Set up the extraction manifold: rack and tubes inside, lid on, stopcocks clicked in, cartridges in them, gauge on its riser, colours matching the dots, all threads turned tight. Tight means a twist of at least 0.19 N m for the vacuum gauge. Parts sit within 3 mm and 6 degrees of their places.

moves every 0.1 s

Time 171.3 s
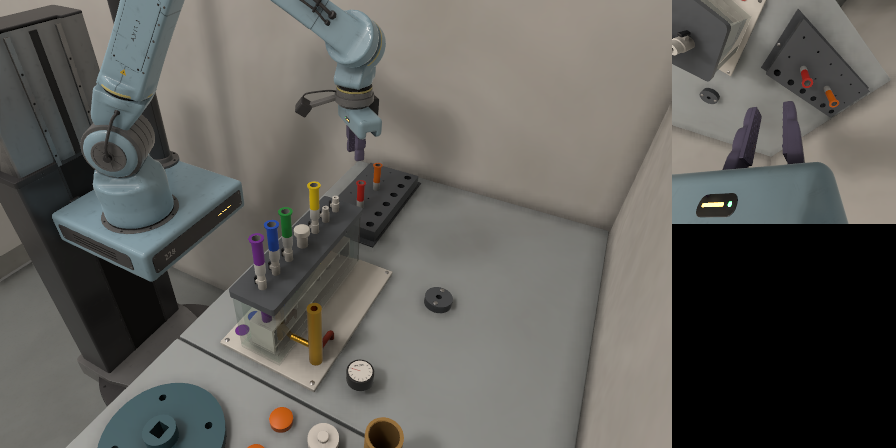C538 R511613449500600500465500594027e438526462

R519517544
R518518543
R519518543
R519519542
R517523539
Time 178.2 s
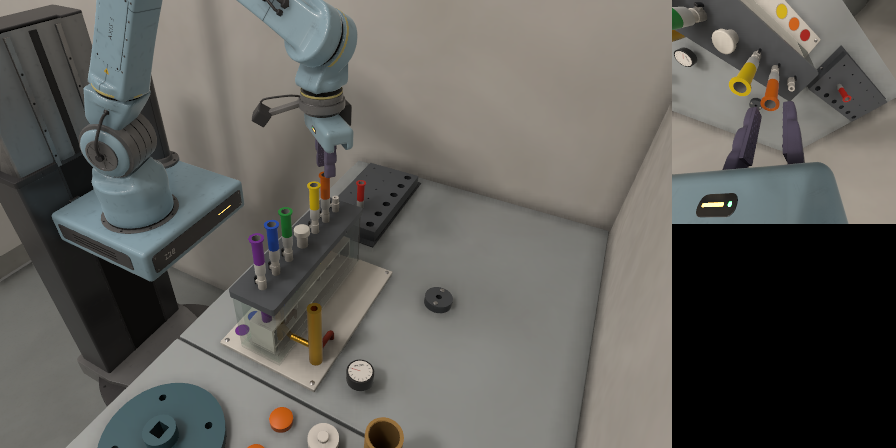C538 R496600416501600499465501594027e429522453

R510504526
R513518534
R515525541
R516528543501500500500
R517528544
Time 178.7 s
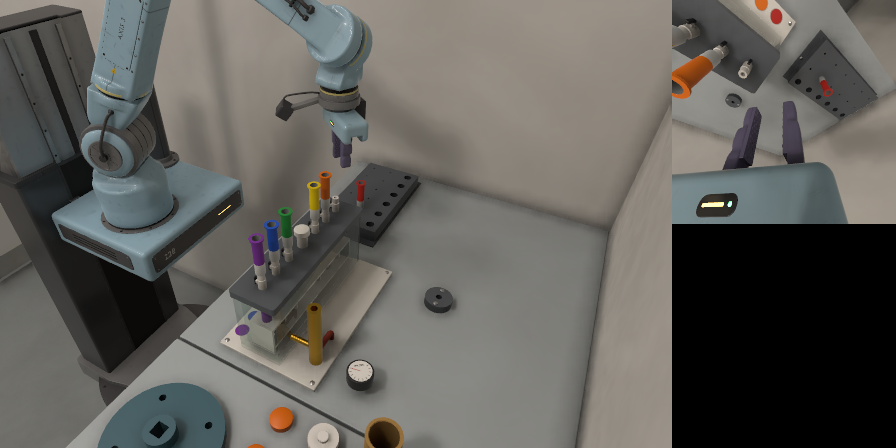C538 R504609434501600499465501594027e433524458

R516528545
R516527544
R515530542
R514533537
R510533528
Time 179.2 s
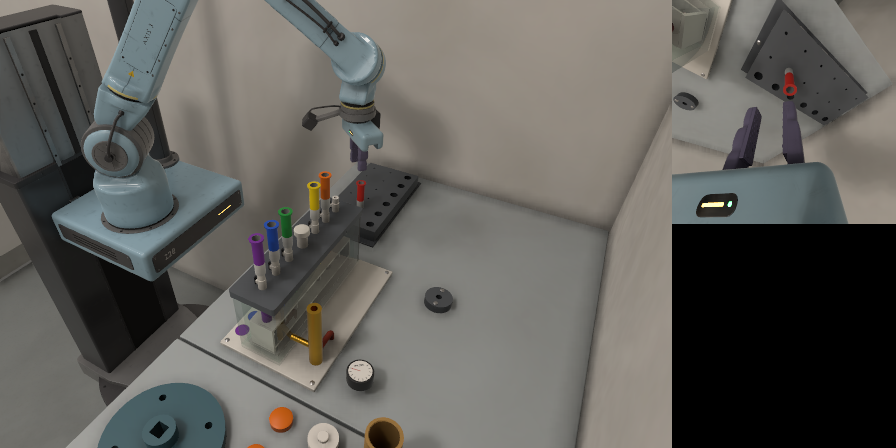C538 R513625458500600499465501594027e445530466

R506531515
R502522505
R500510501
hold
hold
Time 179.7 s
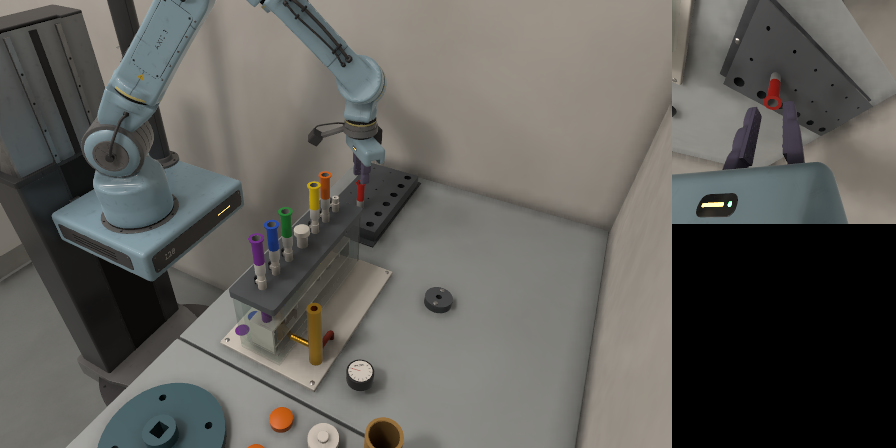C538 R514635462501600500465501594027e451533467

hold
hold
R501507500
R501515500e508507503
R501515499e508507503
R500510498e506504500
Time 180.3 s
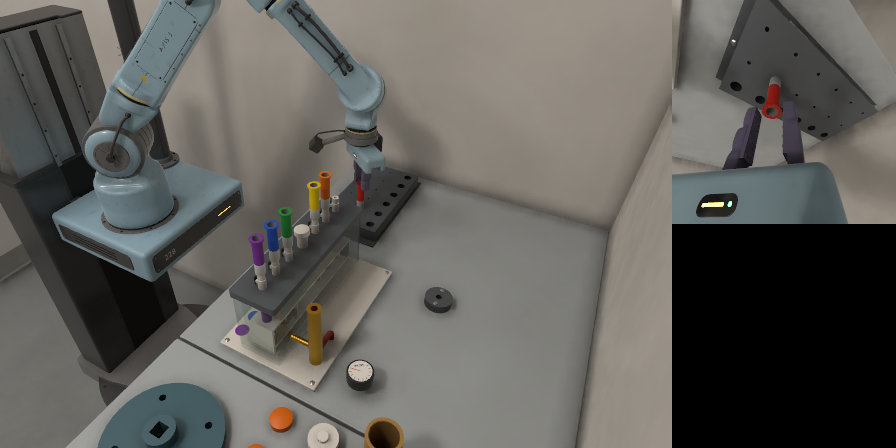C538 R515640462501600500465501594027e453535468

R500506497e504502499
hold
hold
R500499500500500500490
hold
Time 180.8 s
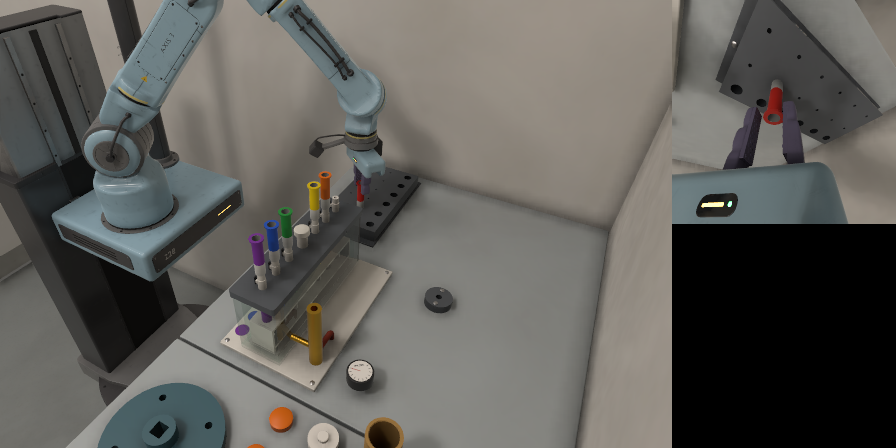C538 R515641461501600500465501594024e454536468

hold
hold
R500500500500500500494
hold
hold
hold
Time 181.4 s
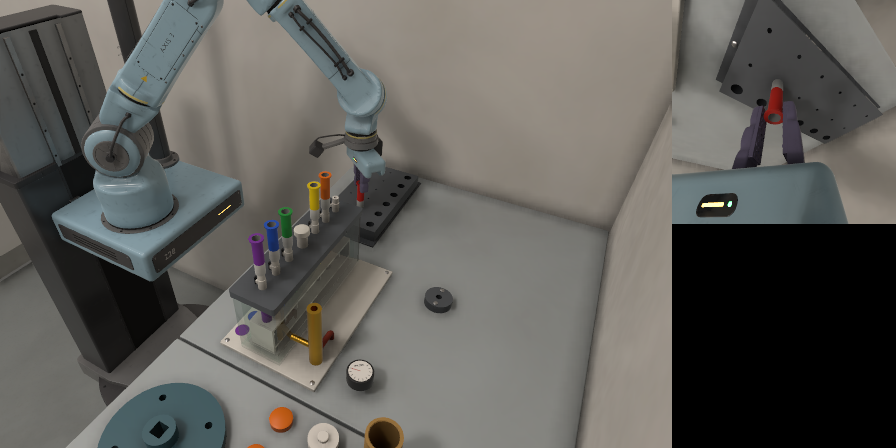C538 R515641461501600500465501594020e454536468

R500485500
R499469497
R495460487
R493458477
R490461468
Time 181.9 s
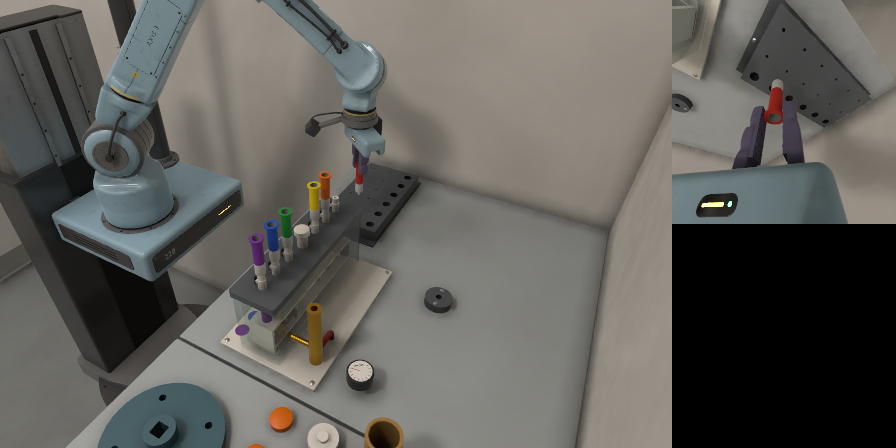C538 R513625455501600500465501594020e445529465

R487467463
R487469459
R486469459
R486469460
R487470461
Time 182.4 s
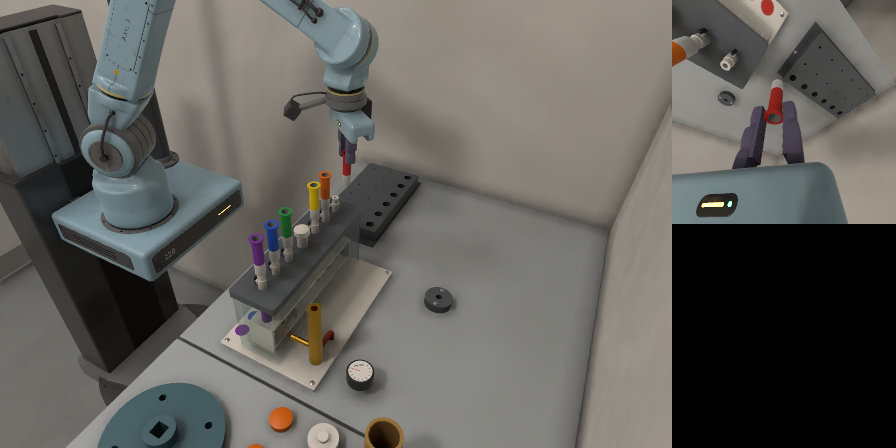C538 R505607434501600500465500594020e434524457

R489475466
R491483474
R494496482
R497507488
R499509494
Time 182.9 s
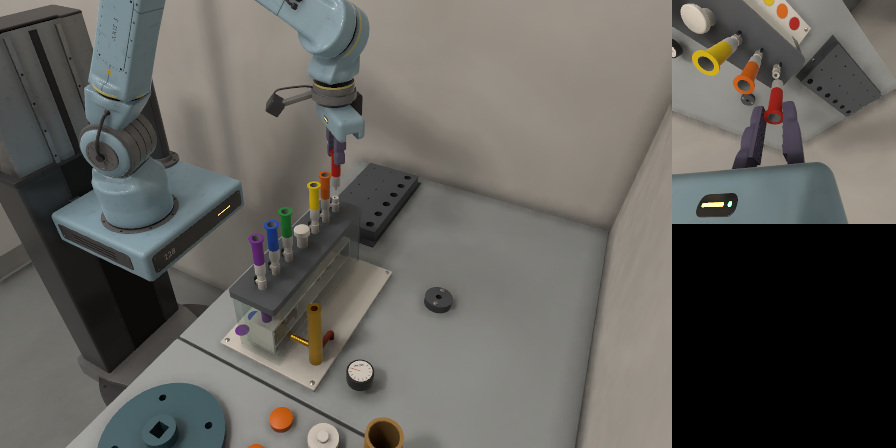C538 R501601421501600500465500594020e431523453

hold
hold
hold
hold
R500505500
R500509500499500499500
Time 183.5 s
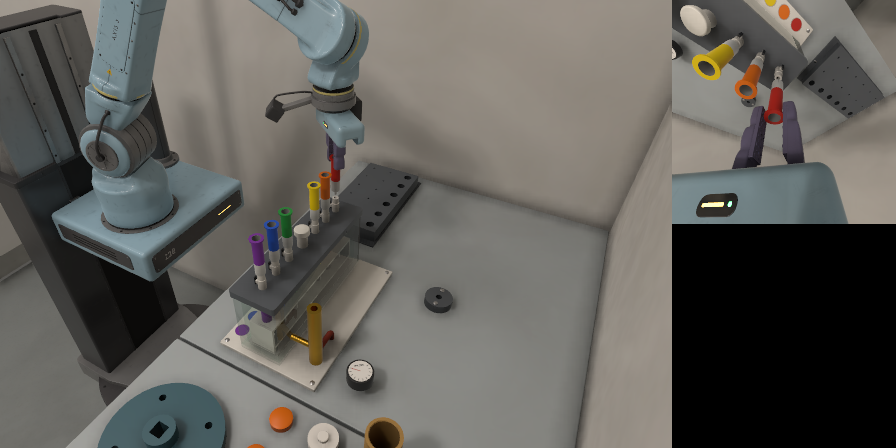C538 R501603421501600500465501594020e431523453

R500510500
R500508500
R500506500
hold
hold
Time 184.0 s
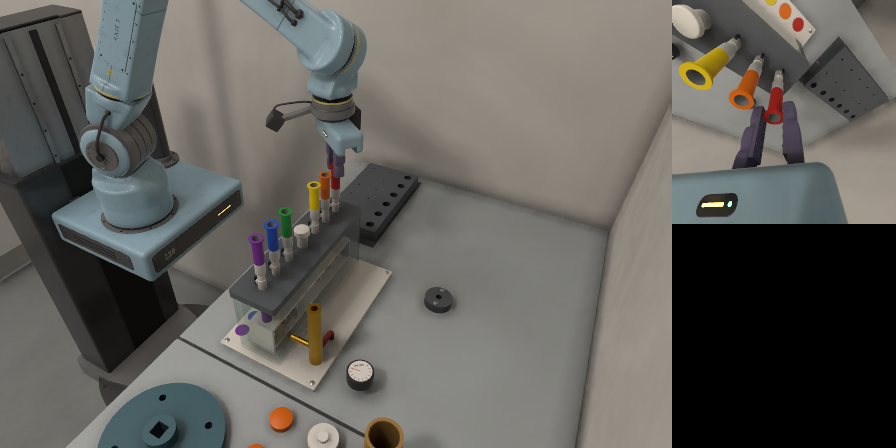C538 R501606421502600499465502594020e432523453

hold
R500501500501500501510
R500501500501500501507
R500501500500500500500
hold
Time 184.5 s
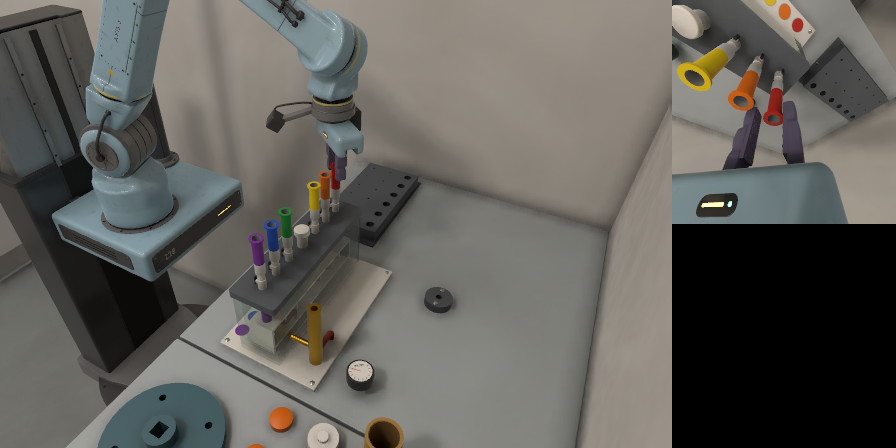C538 R501606421501600499465502594027e432523453

R499496501
R499490502
R500481499500504500500
R502473493500512500503
R505481481500518500505
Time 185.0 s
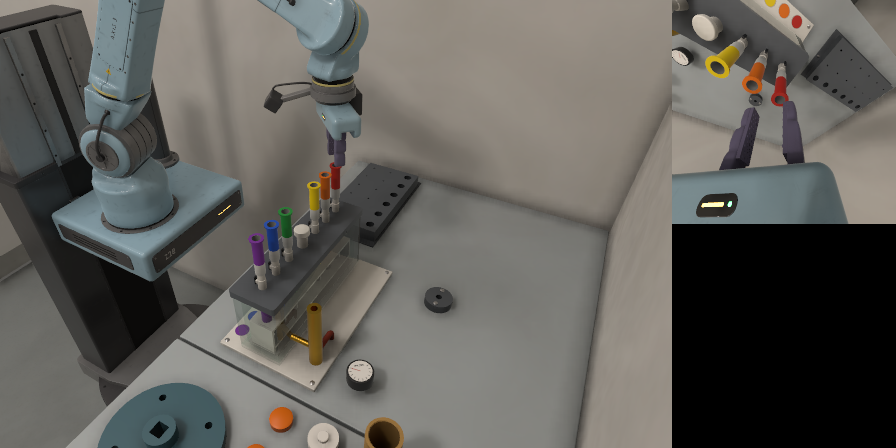C538 R501597419502600499477502597032e430522453

R508502468501520500500
R510521459501520500503e528515487
R511528456500519500500
R511529457500518500504
R510531455500518500500
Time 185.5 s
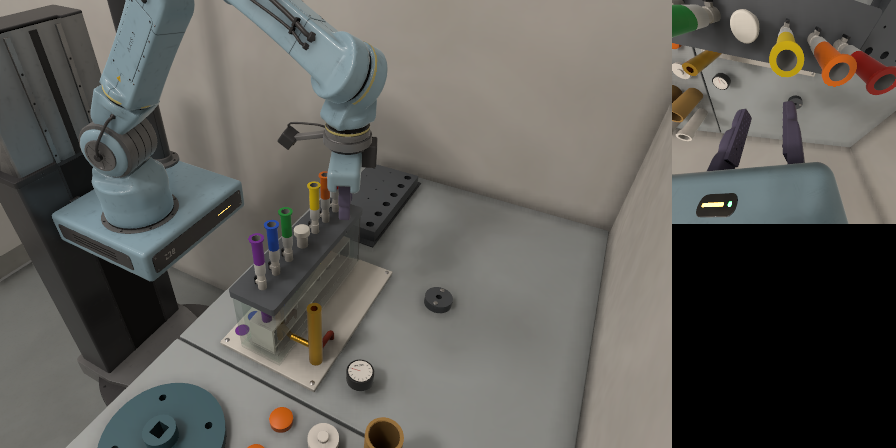C538 R506609396501600499513500599039e443530445

R510531456500518500503
R510530457500519500500
R510530457500518500503
R511530457500518500500
R510530457500518500503
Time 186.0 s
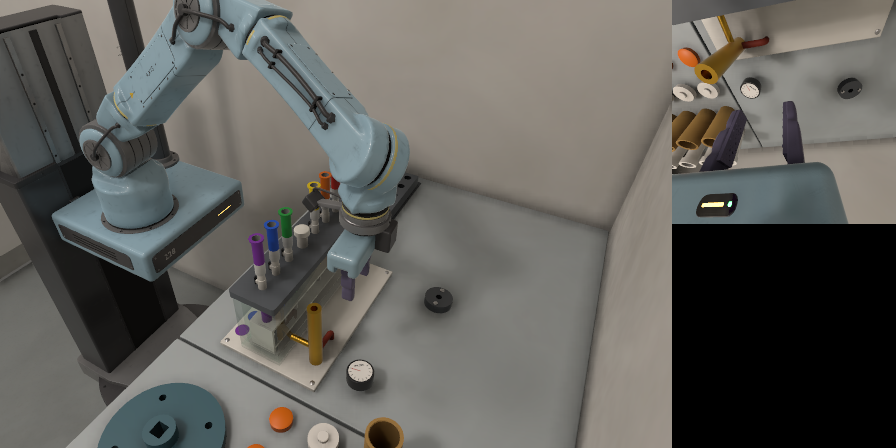C538 R512626372500600500547500589047e458546431

R510531459500518500500
R509534464500519499500
R507539472500519499500
R504538482500516500500
R502533491500513500500
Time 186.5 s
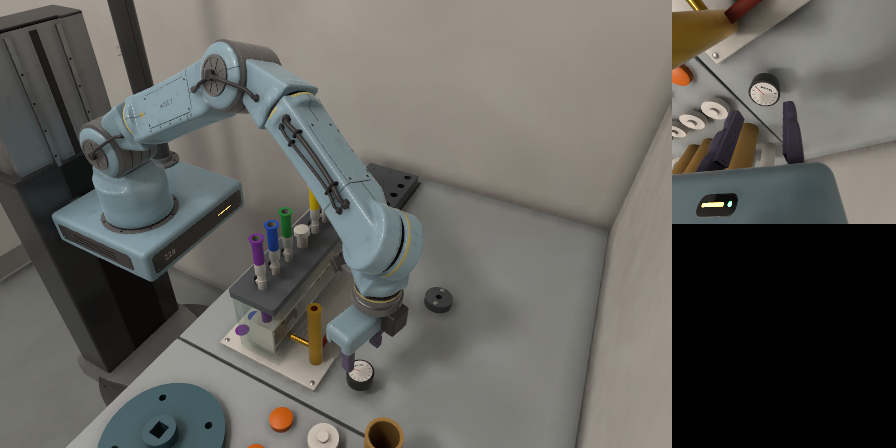C538 R515645357500600500573500569048e467566418

R501521496499508500503
R500509499499503500500
R500502501500501500500
hold
R500499500
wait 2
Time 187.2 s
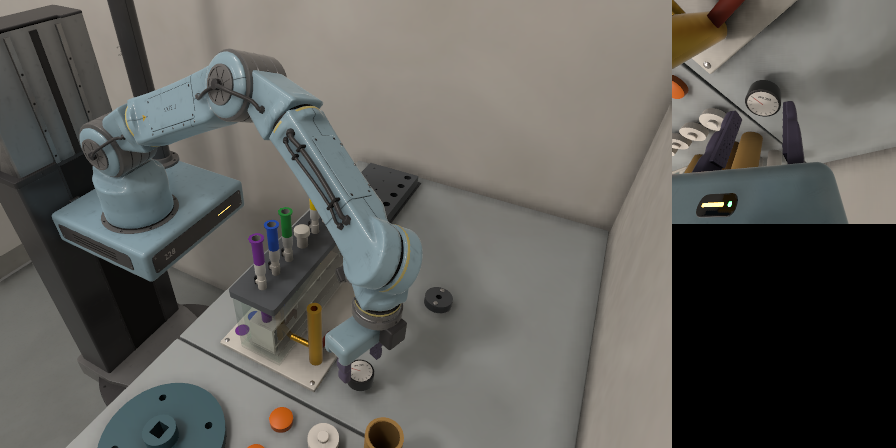C538 R515649356500600500576500565051e469569417

hold
R500510500
R500519500
R499519499
R497512498
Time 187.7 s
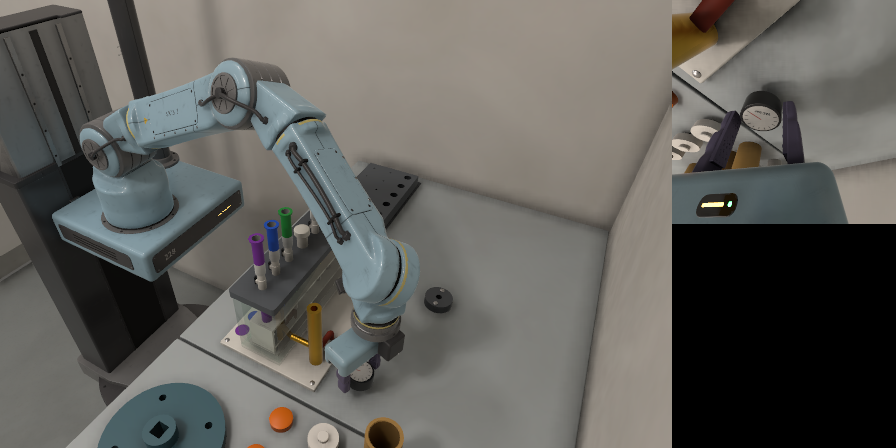C538 R515656356500600500576500565051e470571416

R498506498
R499502499
hold
R500500500
R501500500500500500484
